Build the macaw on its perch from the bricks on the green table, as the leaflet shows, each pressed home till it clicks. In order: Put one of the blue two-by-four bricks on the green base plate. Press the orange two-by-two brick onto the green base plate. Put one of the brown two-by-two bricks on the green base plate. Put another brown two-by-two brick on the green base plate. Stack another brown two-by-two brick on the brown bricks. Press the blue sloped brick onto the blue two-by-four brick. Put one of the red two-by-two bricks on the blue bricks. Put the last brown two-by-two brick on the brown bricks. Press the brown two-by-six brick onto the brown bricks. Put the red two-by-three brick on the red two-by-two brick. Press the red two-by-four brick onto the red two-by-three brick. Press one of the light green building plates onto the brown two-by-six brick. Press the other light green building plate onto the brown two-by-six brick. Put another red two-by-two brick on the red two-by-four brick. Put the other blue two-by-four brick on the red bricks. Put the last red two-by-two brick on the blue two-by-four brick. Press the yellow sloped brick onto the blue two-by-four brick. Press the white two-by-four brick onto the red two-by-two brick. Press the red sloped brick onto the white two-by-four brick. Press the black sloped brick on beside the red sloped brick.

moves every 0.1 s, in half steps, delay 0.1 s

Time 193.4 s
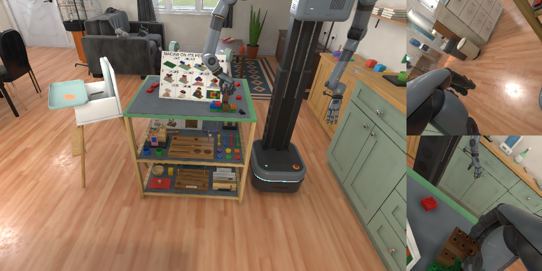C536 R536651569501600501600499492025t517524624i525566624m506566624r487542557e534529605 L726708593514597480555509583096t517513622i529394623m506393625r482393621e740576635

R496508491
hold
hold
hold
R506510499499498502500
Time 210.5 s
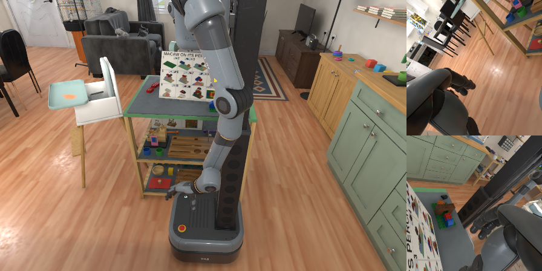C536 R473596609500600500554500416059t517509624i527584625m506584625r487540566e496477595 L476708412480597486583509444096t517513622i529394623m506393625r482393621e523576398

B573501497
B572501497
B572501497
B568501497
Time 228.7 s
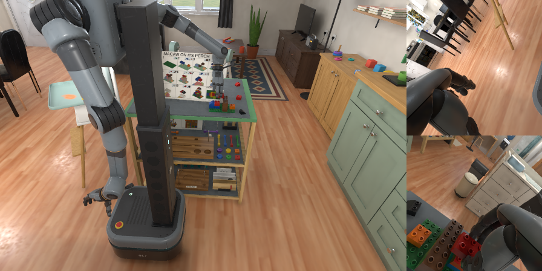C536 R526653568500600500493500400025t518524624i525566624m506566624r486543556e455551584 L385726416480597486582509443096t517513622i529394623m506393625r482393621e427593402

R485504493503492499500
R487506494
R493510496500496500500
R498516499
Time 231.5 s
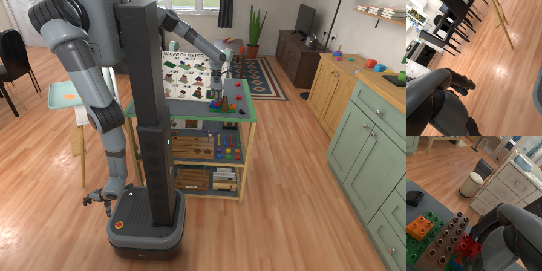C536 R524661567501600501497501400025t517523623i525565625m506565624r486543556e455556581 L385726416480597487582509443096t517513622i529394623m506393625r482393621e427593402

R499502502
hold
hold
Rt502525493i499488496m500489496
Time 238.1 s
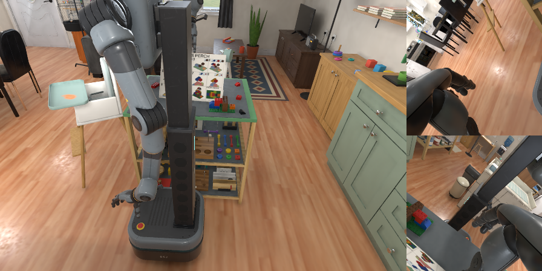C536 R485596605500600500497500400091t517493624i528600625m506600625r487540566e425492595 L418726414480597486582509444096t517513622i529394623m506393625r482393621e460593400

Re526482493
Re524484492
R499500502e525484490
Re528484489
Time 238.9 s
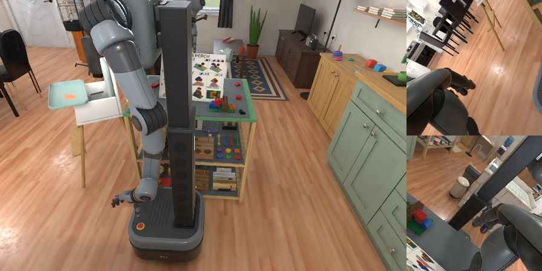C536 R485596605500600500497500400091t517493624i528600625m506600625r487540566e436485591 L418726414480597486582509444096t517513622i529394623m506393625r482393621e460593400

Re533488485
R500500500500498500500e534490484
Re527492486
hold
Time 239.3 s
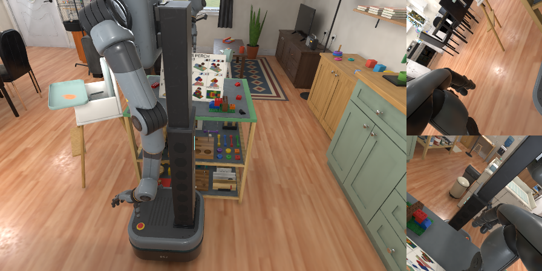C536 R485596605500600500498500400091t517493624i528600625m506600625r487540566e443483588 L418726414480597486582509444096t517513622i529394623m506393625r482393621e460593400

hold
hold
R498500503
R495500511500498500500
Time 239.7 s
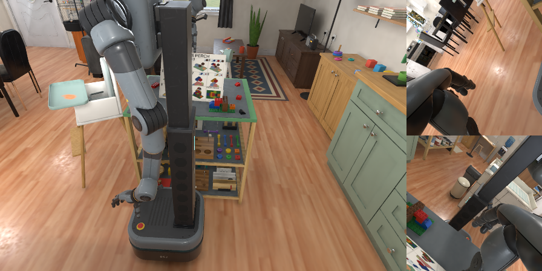C536 R486596605500600500498500400091t517493624i528600625m506600625r487540566e445482588 L418726414480597486582509444096t517513622i529394623m506393625r482393621e460593400

R490500524500492500500
R479500546500482500500e483510513
R467500567500472500500
R461500582500462500500
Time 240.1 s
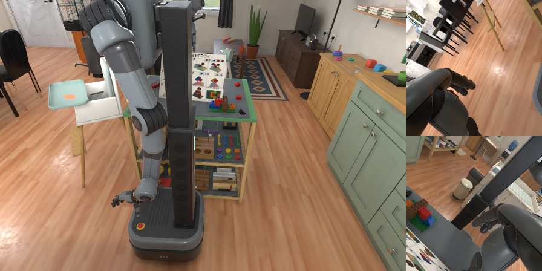C536 R483595610500600500505500400091t517493624i528600625m506600625r487540566e443484589 L418726414480597487582509444096t517513622i529394623m506393625r482393621e460593400

R455500587500454500500
R453500586502448501500
R450500580502446501500
R442502570500444500500
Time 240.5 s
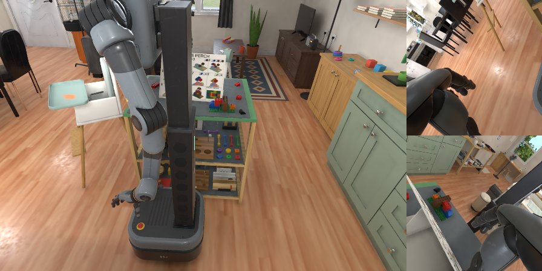C536 R474595629500600500537500407091t517493624i528600625m506600625r487540566e441487592 L418726414480597486582509444096t517513622i529394623m506393625r482393621e460593400

R434502560501442498500
R426504550503440499500
R419506539502438501500
R416508525502438501500
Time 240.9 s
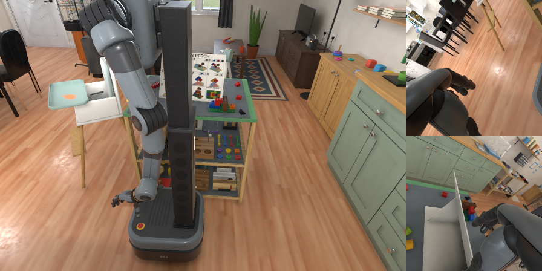C536 R460596642500600500573500431091t517493624i528600625m506600625r487540566e439489594 L418726414480597486582509444096t517513622i529394623m506393625r482393621e460593400

R417508516502438501500
R416508509500438500500
R414510505500436500500
R416512506500436500500
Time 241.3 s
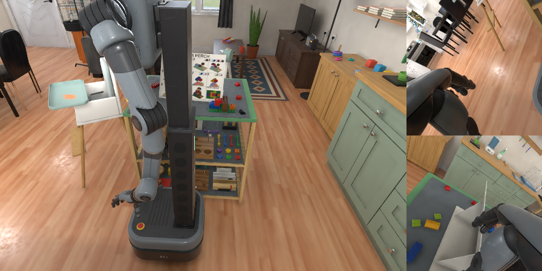C536 R442598646500600500596500472091t517493624i528600625m506600625r487540566e437488593 L418726414480597486582509444096t517513622i529394623m506393625r482393621e460593400

R417514512500436500500
R429522526502438501500
R447532540502438501500
R473550542500438500500
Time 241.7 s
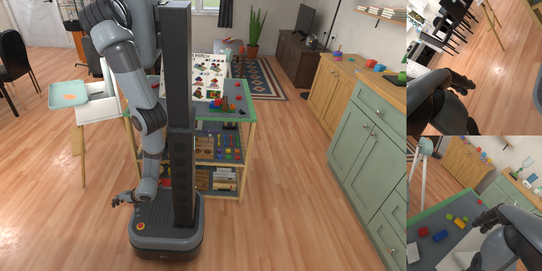C536 R425601650500600500598500520091t517493624i528600625m506600625r487540566e435490595 L418726414480597486582509444096t517513622i529394623m506393625r482393621e460593400

R496570533500440500500
R500584514501442503500
R496590495501444503500
R491594480502446501500
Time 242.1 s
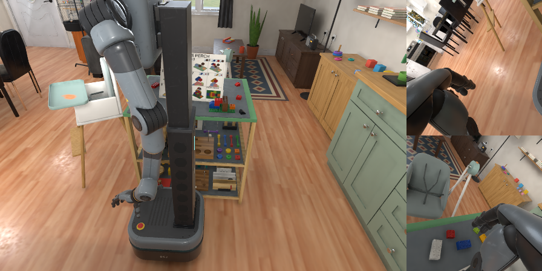C536 R421615657500600500579500561091t517493624i528600625m506600625r487540566e434497599 L418726414480597486582509444096t517513622i529394623m506393625r482393621e460593400

R487596475502448501500
R486600473502452501500
R486602473500460500500
R488604471500474500500
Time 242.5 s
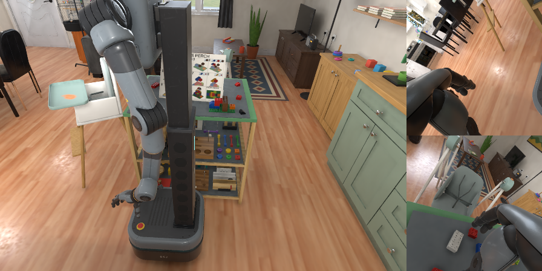C536 R418635652500600500550500587091t517493624i528600625m506600625r487540566e434509604 L418726414480597487582509444096t517513622i529394623m506393625r482393621e460593400

R488602471502488501500
R488590474502496501500
R492572479
R495548485
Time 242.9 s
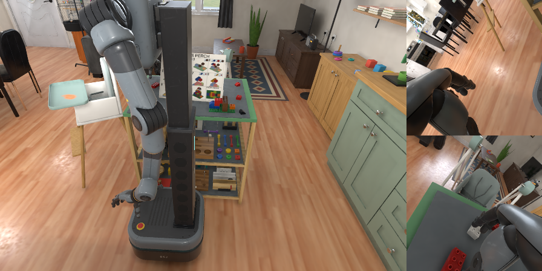C536 R415656647500600499537501593091t517493624i528600625m506600625r487540566e434527607 L418726414480597486582509444096t517513622i529394623m506393625r482393621e460593400

R497530489
hold
hold
hold
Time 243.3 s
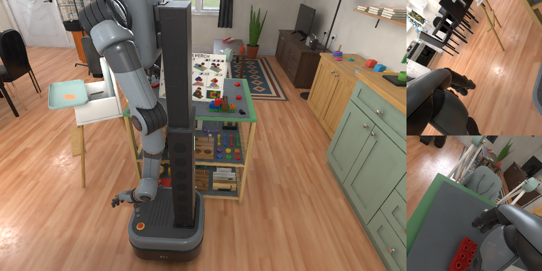C536 R414664644500600500538500593091t517493624i528600625m506600625r487540566e434535607 L418726414480597486582509444096t517513622i529394623m506393625r482393621e460593400

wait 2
R503508502t500503500i500499500m500498500
R505518503500502500500t500505500i500496500m500496500
R505526503m500496500
R502530501t500504500i500497500m500496500
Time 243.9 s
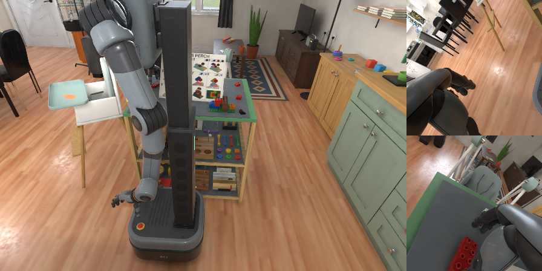C536 R415666645500600500538500592086t517496624i528598625m506598625r487540566e434536607 L418726414480597486582509444096t517513622i529394623m506393625r482393621e460593400

R500528500t500504500i500497500m500496500
R501522498t500504500m500496500
R501512498t500504500i500497500m500495500
Rt500504500m500495500
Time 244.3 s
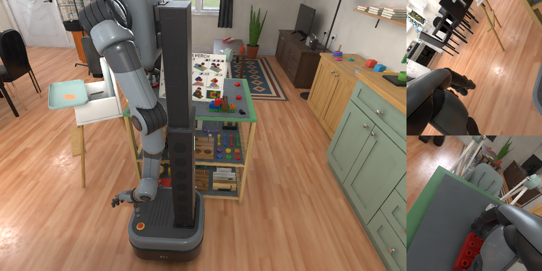C536 R415671645500600500538500592076t517501624i528594625m506593625r487540566e434542607 L418726414480597486582509444096t517513622i529394623m506393625r482393621e460593400

Rt500504500i500498500m500495500
Rt500504500i500498500m500495500
Rt500504500i500498500m500495500
Rt500504500i500498500m500495500
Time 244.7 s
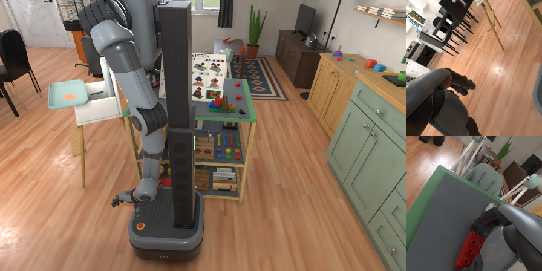C536 R415672645500600500538500592067t517506624i528591625m506587625r487540566e434542606 L418726414480597486582509444096t517513622i529394623m506393625r482393621e460593400

Rt500504500i500498500m500499500
Rt500499500i500497500
hold
Ri500498500
Ri500497500
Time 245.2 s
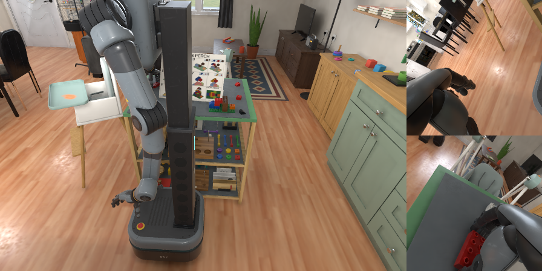C536 R415672645500600500538500592063t517506624i527587625m506585625r487540566e434542606 L418726414480597486582509444096t517513622i529394623m506393625r482393621e460593400

R500498500
R500488500i500497500
R498472499500502500500i500497500
R497448498500508500500
R495428492500516500500t500505500i500499499m500497499
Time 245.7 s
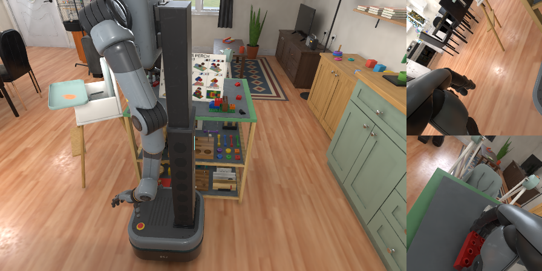C536 R415668645500600500540500592062t517506624i527584625m506585625r487540566e434540607 L418726414480597486582509444096t517513622i529394623m506393625r482393621e460593400

R493420489500534500500t501518499i500494499m500491498r500500498
R489420484500554500500t501530496i499488499m500486497r500500497
R486424482498564499500t502532495i499485499m500485497
R486430482498568499500t502533494i499483498m500482496r500500497
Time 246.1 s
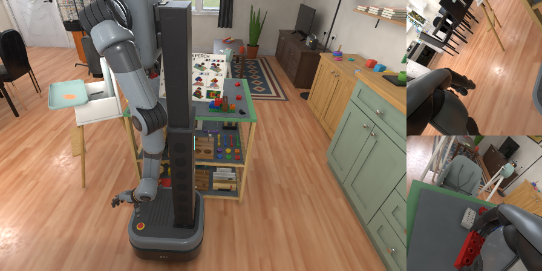C536 R413651642499600501565500576058t516509624i527584625m506584624r487540564e433526607 L418726414480597486582509444096t517513622i529394623m506393625r482393621e460593400

R486436482498572499500i499482498r500500497
R487440480497574501500
R485442479497574501500t503533494i499483498r500500497
R484446476498574499500
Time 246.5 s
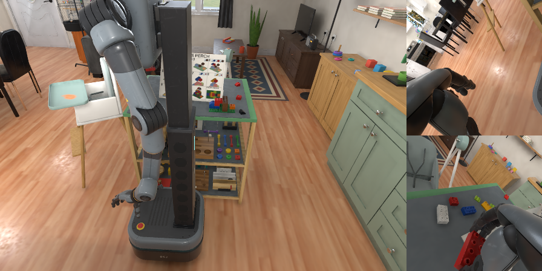C536 R411637638499600501595500532057t516509624i527583625m506583624r487540561e433519606 L418726414480597486582509444096t517513622i529394623m506393625r482393621e460593400

R482450472498576499500
R478454467500576500500t504533494r500501498
R476460463500576500500
R473464460497576501500
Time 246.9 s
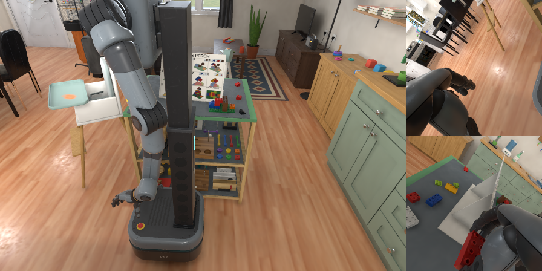C536 R406627631500600501597500478057t516509624i527583625m506583624r487541558e432516606 L418726414480597486582509444096t517513622i529394623m506393625r482393621e460593400

R473466457497576501500r500501499
R473466457497576501500
R474466455499576502500
R472464454500574500500
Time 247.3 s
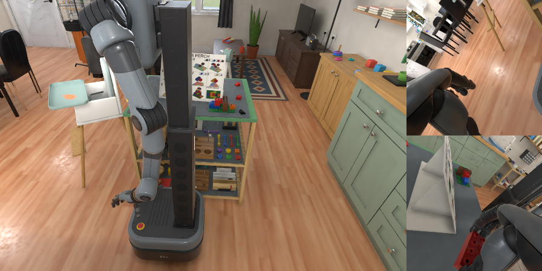C536 R400619622500600500571500429057t517509624i527583625m506583624r487542557e433513605 L418726414480597486582509444096t517513622i529394623m506393625r482393621e460593400

R470460453498572499500
R470456453497572501500
R473450457499566502500e511440474
R474446458499558502500e514440471
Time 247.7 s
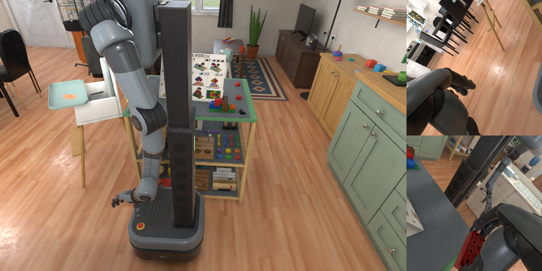C536 R394610612501600500525500403057t517509624i527583625m506583624r487542557e433503602 L418726414480597486582509444096t517513622i529394623m506393625r482393621e460593400

R477448465499544502500
R483456471500530500500
R485466479500516500500
R490478486
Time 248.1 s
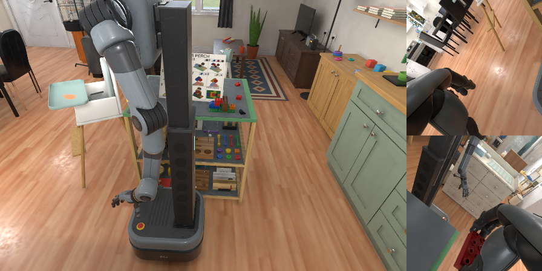C536 R390600605501600501497501400057t517509624i527583625m506583624r487542557e435491596 L418726414480597486582509444096t517513622i529394623m506393625r482393621e460593400

R496490495
hold
hold
hold
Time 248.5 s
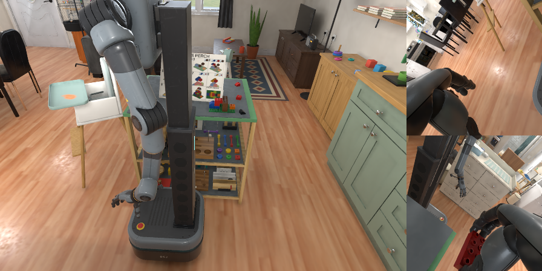C536 R389598604500600501496501400057t517509624i527583625m506583624r487542557e436489594 L418726414480597486582509444096t517513622i529394623m506393625r482393621e460593400

B496500500
B489500500
R503498499 B481500500
B473500500
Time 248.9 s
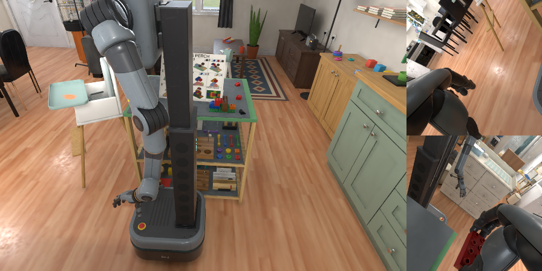C536 R391598604501600500496500400057t517509624i527583625m506583624r487542557e438489594 L420726414481597486582509444096t517513622i529394623m506393625r482393621e462593400

R510498499499500502500 B465500500
R506498499 B458500500
B452500500
B447500500
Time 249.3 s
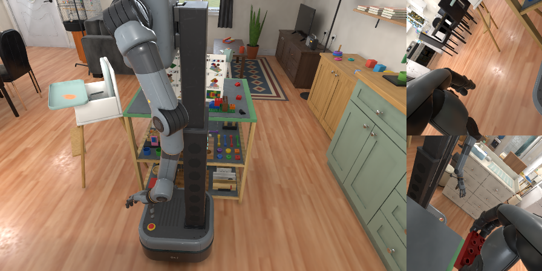C536 R408598603500600500496500400057t517509624i527583625m506583624r487542557e452489593 L436726414480597486582509443096t517513622i529394623m506393625r482393621e476593399

B441500500
B436500501
B433500501
B430500500
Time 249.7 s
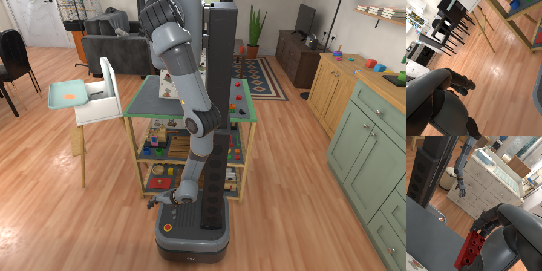C536 R433598602500600500496500400057t517509624i527583625m506583624r487542557e477489592 L462726412480597486582509444096t517513622i529394623m506393625r482393621e501593398

B430500500
B428500500
B428500500
B428500500
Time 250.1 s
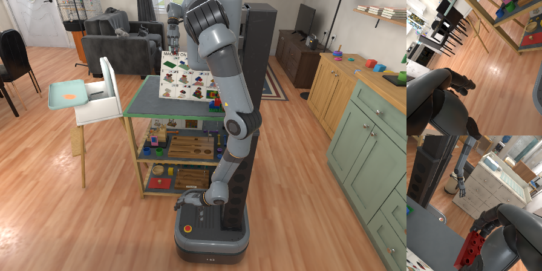C536 R464598600500600500496500400057t517509624i527583625m506583624r487542557e507489591 L493726411480597486582509444096t517513622i529394623m506393625r482393621e531593397

B432500500
B434500500
B438500500
B443500500
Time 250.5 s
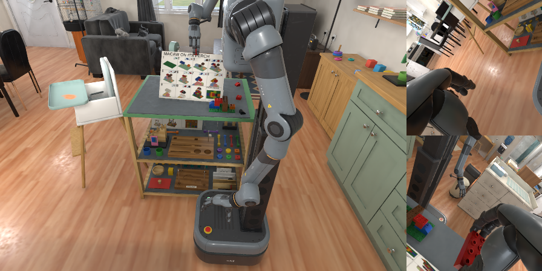C536 R494598599500600500496500400057t517509624i527583625m506583624r487542557e537489590 L523726410480597486582509444096t517513622i529394623m506393625r482393621e561593396

B448500500
B454500500
B460500500
B468500500
